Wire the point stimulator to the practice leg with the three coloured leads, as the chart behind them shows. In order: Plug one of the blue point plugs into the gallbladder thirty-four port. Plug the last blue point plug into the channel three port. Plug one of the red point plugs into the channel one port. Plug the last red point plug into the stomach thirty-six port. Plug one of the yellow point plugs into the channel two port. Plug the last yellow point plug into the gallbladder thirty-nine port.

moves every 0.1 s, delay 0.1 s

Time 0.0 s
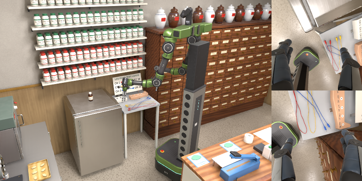C524 R560792923472595512467478592126t500425646i512574647m488574647e641723883 L470787844490599511505489599126t500575645i512426647m488426647e558722798

R501499500 L501499500
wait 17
R502501499t500501500i500499500m500499500 L502499500t500499500i500501500m500501500
R503506497500504502500t500509500i500491500m500491500 L505501504502497503500t500491500i500509500m500509500
R505513495500508503500t500512500i500488500m500488500 L509504510505494506500t500488500i500512500m500512500
R508520493500514505500t500511500i500489500m500489500 L516505519508491510500t500489500i500511500m500511500
R512526492500518506500t500510499i500490499m500490499 L523504527511488513500t500489500i500511500m500511500
R518532491499523507500t500511500i500489500m500489500 L533499537515486516500t500489500i500511500m500511500
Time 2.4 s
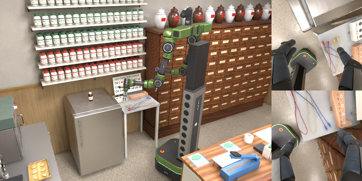C524 R561796922470594515475478594109t500436646i512562647m488562647e644724882 L472788847484597515501485599110t500564646i512437647m488437647e563724797

R523537492498526508500t500511500i500489500m500489500 L542494543517485517500t500489500i500511500m500511500
R530540494497530508500t500512500i500488500m500488500 L550487544519484517500t500489500i500511500m500511500
R535541497496531507500t500511498i500489497m500489497 L555481541520484516500t500489498i500511497m500511497
R539540500495532507500t500511493i500489492m500489492 L558475535520485515500t500489494i500511493m500511493
R542539502495532506500t500512487i500488486m500488486 L560469529520485513500t500488489i500512488m500512488
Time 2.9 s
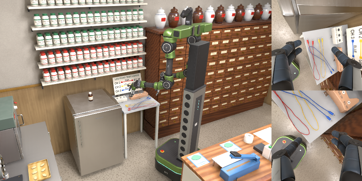C524 R571811920468592524515480597077t500452645i512546646m488546646e655726874 L488785865457585530486461591078t500548646i512453646m488453646e587725789

R545536504495533506500t500512486i500488487m500488487 L561467520518484510500t500488485i500512486m500512486
R547534505495533505500t500511490i500489491m500489491 L562465512517483507500t500489489i500511490m500511490
R549532506496533505500t500511495i500489496m500489496 L561463504516482504500t500489494i500511495m500511495
R549530508496533504500t500510498i500490498m500490498 L560460500514481501500t500490498i500510499m500510499
R550527509497533504500t500508499i500494499m500494499 L559460497512480498500t500489499i500511499m500511499
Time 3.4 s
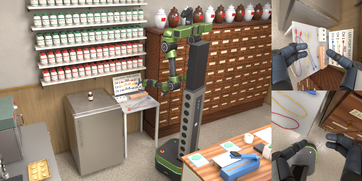C524 R590827922474592530560491580041t500470630i512528631m488528631e663725866 L513771873438569538473436572042t500530630i512471631m488471631e596721768

R550524511498533503500t500506500i500495500m500495500 L558462496510480495500t500494497i500504498m500504498
R550521512499533503500t500505500i500495500m500495500 L559463496509480491500t500497500i500503500m500503500
R549518514499534503500t500505498i500496499m500496499 L559463498508481489500t500496498i500503499m500503499
R549515516500534503500t500502500i500497500m500497500 L557465499507483487500t500490495i500508497m500508497
R548512517501534502500t500506497i500496498m500496498 L554468500506486487500t500498500i500502500m500502500
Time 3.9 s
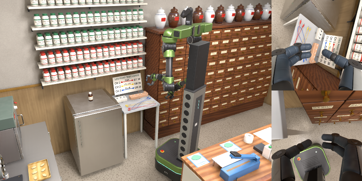C524 R613838927487592537593498538021t500481629i512519630m488519630e664725859 L540753872434569529447430548022t500520628i512481630m488481630e577721762

R548509519502533502500t500499501i500500501m500500501 L547472500505488487500t500494497i500505498m500505498
R548505521503533502500t500499501 L539475501504490488500t500504504i500497502m500497502
R549502523504533502500i500501501m500501501 L530480501503493491500
R549498525504533501500 L522485500502495493500i500497502m500497502
R550495526504533501500 L513492500501497496500
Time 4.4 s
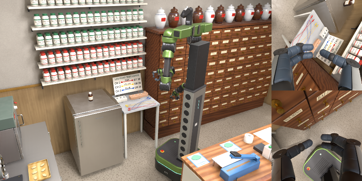C524 R632841935501591542600502494020t500481629i512518631m488518631e662725857 L556743871441577525431436535017t500517628i512483630m488483630e574723771

R551491527505533501500 L506496500t500501500
R552487529506533501500
R553484530507533501500
R553480531508533502500
R554476530508533502500
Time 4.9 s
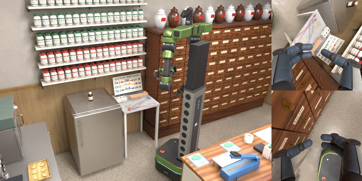C524 R657837948521588542583507444020t500481630i512518631m488518631e658725857 L560741872444579524428439532020t500519629i512482631m488482631e574723773

R554472530509532502500
R555468530509531503500
R553465529510530503500
R553461529510530504500
R551458527511529505500
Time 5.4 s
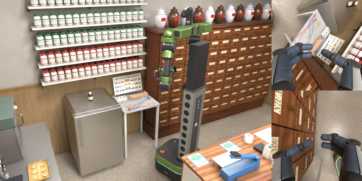C524 R678827958535585539552518416020t500481630i512518631m488518631e656725859 L560741872444579524428439532020t500519629i512482631m488482631e574723773

R550454526512528506500
R547451524512527507500
R546447523513527507500
R544442522514527509500
R542438521515526510500
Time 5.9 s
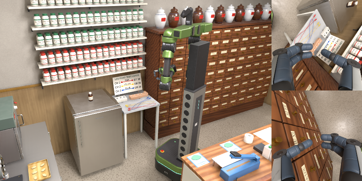C524 R699809969542583537512535407020t500481630i512518631m488518631e656725861 L560741872444579524428439532020t500519629i512482631m488482631e574723773

R537435520516524511500
R533433518517523512500
R528431516518521514500
R523429515518520514500
R517430513518517514500
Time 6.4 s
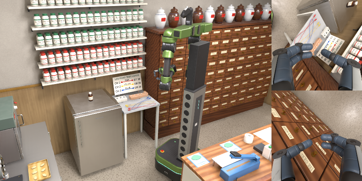C524 R714783977541581541472554421020t500481630i512518631m488518631e655725863 L560741872444579524428439532020t500519629i512482631m488482631e574723773

R512433511518515514500
R508440508516512512500
R504449506514509511500
R502460504511506508500
R500471502508504506500
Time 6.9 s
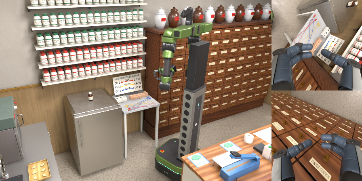C524 R719756982535577553446563444020t500481630i512518631m488518631e656725864 L560741872444579524428439532020t500519629i512482631m488482631e574723773

R500483501
hold
R500497500
R500498499501500500500
R500499499
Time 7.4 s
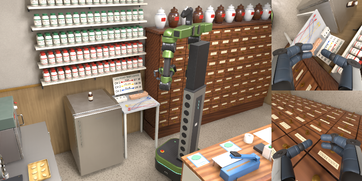C524 R719748983533575557440563451020t500481630i512518631m488518631e656725864 L560741872444579524428439532020t500519629i512482631m488482631e574723773

hold
hold
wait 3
R501499498 L500499498
hold
hold
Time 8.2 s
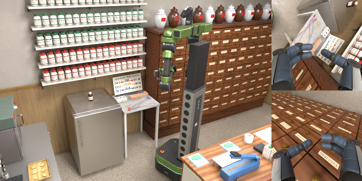C524 R719748983533575557440564451020t500481630i512518631m488518631e656725864 L560741872444579524428439532020t500519629i512482631m488482631e574723773

hold
hold
B505505497
B514513492
B525523487
R493497499 B535531482
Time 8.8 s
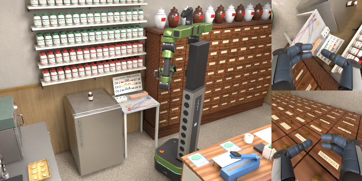C524 R719749982533575557439563452020t500481630i512518631m488518631e653725864 L559741872443579524429438533020t500519629i512482631m488482631e570723774

B542537479
B547541476
B549543475
B548542475
B544538477
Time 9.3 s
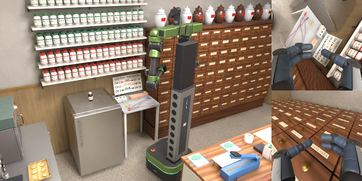C524 R700748977538575554436564456020t500481630i512518631m488518631e627725864 L532741880446579529431439538020t500519629i512482631m488482631e538723781

B539533479
B531527483
B521520489
B510510495
hold
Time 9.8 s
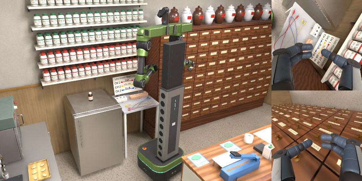C524 R686748975542575551434564461020t500481630i512518631m488518631e606725866 L512741889448579532433439543020t500519629i512482631m488482631e512723789

hold
hold
hold
hold
hold
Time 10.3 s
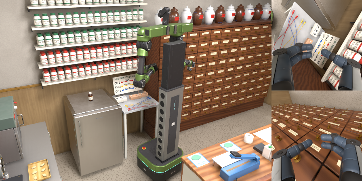C524 R688748974541575551433563461020t500481630i512518631m488518631e606725866 L513741889448579532434438543020t500519629i512482631m488482631e511723789

hold
hold
hold
hold
R501501499 L501501499
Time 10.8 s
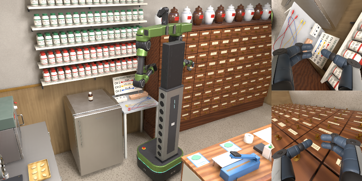C524 R686748974542575551433564461020t500481630i512518631m488518631e605725866 L512741889448579532434439543020t500519629i512482631m488482631e511723789

R499503499e500504500 L499504499e500504500
R499507499e500509500 L499508499e500509500
R499512499e500514500 L499513499e500514500
R500517499e500518500 L500517499e500518500
R500521499e500522500 L500521499e500522500
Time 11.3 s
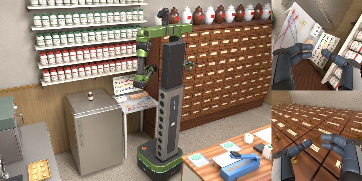C524 R687750974542575551433564461020t500481630i512518631m488518631e605728866 L512744889448579532434439543020t500519629i512482631m488482631e511726789

R500526499e500525500 L500526499e500525500
R500530499e500526500 L500530499e500526499
R500531499e500526500 L500531499e500526499
R500529499e500526500 L500530499e500526499
R500527499e500526500 L500527499e500526500
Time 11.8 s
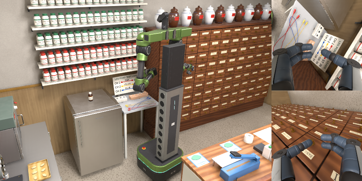C524 R687762974542575551433564461020t500481630i512518631m488518631e605738866 L512755889448579532434439543020t500519629i512482631m488482631e511736789

R500525499e500526500 L500526499e500526500
R500525499e500526500 L500525499e500526500
R500524499e500526500 L500524499e500526500
R500525499e500526500 L500525499e500526500
R499525499e500526500 L500525499e500526500
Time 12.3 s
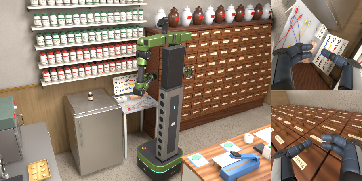C524 R687774974542575551433564461020t500481630i512518631m488518631e605751866 L512767889448579532434439543020t500519629i512482631m488482631e511749789

R499526499e500526500 L500527499e500526500
R499525499e500526500 L500526499e500526500
R500525499e500526500 L500525499e500526500
R500526499e500526500 L500526499e500526500
R500526499e500526500 L500526499e500526500
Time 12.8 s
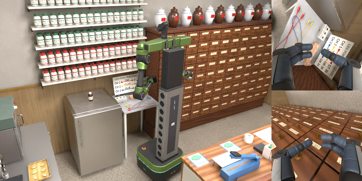C524 R687784974542575551433564461020t500481630i512518631m488518631e605760866 L512777889448579532434439543020t500519629i512482631m488482631e511758789

R500525499e500526500 L500526499e500526500
R500524499e500526500 L500525499e500526500
R500524499e500526500 L500524499e500526500
R500526499e500526500 L500526499e500526500
R500525499e500526500 L500525499e500526500
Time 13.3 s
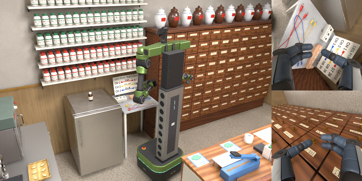C524 R687795974542575551433564461020t500481630i512518631m488518631e605771866 L512789889448579532434439543020t500519629i512482631m488482631e511769789

R500525499e500526500 L500525499e500526500
R500525499e500526500 L500525499e500526500
R500526499e500526500 L500526499e500526500
R500525499e500526500 L500525499e500526500
R500524499e500526500 L499525499e500526500
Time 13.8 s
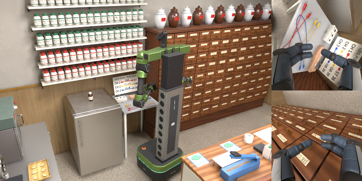C524 R687807974542575551433564461020t500481630i512518631m488518631e605782866 L512800889448579532434439543020t500519629i512482631m488482631e510780789

R500525499e500526500 L499526499e500526500
R500525500e500526500 L500526499e500526500
R500526500e500526500 L500526499e500526500
R500525500e500526500 L500525500e500526501
R500525499e500526500 L500525500e500526500
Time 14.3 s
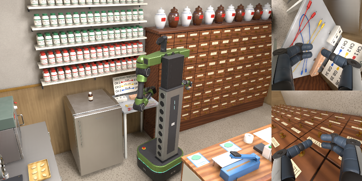C524 R687819974542575551433564461020t500481630i512518631m488518631e605795866 L512812889448579532434439543020t500519629i512482631m488482631e510793789

R500525499e500526500 L500526500e500526500
R500525499e500526500 L500526499e500526500
R500524499e500526500 L500524499e500526500
R500520499e500526500 L500521499e500526501
R500516499e500523500 L500516499e501523501
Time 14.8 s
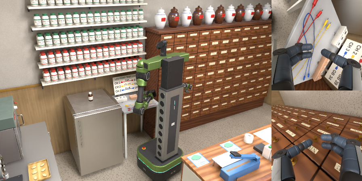C524 R687829974542575551433564461020t500481630i512518631m488518631e605804866 L512822889448579532434439543020t500519629i512482631m488482631e511802789

R500511499e500517500 L500511499e500517501
R500506499 L500506499
hold
hold
hold
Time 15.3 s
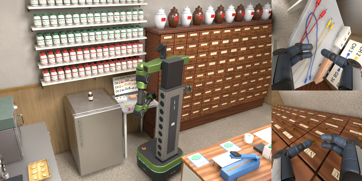C524 R687833974542575551433564461020t500481630i512518631m488518631e605811866 L512826889448579532434439543020t500519629i512482631m488482631e511809789

L500501500
L504500506500500498500
L508500513500501496500
L514499522499501493500
L519499529499502491500
L524499538498503488500
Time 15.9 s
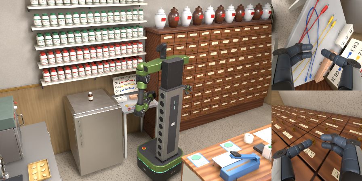C524 R687833974542575551433564461020t500481630i512518631m488518631e605811866 L514827893451581532432441544020t500519629i512482631m488482631e513810793

L528499545497505487500
L532499550496506486500
L534498553496507486500
L535498555495508486500
L535498556494508487500
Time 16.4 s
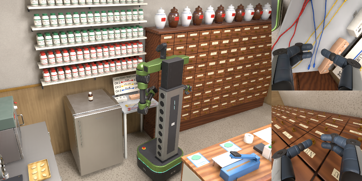C524 R687834974542575551433564461020t500481630i512518631m488518631e605811866 L528827914471591530425459552020t500519629i512482631m488482631e525811816

L535498556493509487500
L535499555492509488500
L533502552491509489500
L530506547489508491500
L523512537488507493500
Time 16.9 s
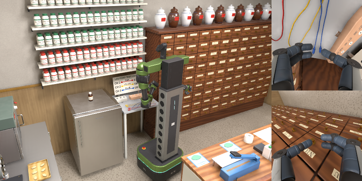C524 R687834974542575551433564461020t500481630i512518631m488518631e605811866 L542827936489597522427477564020t500519629i512482631m488482631e532806836

L517517527488506495500
L509519515489504496500
L504517507492502497500
L501511501495501499500
hold
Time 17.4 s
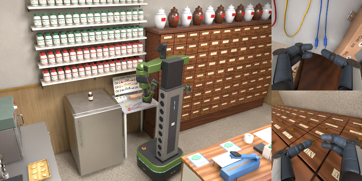C524 R687834974542575551433564461020t500481630i512518631m488518631e605811866 L549833947498600506431494572020t500519629i512482631m488482631e536799851

hold
hold
L500499499
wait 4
L500503499500501499500
L500508499500502499500
L500514499
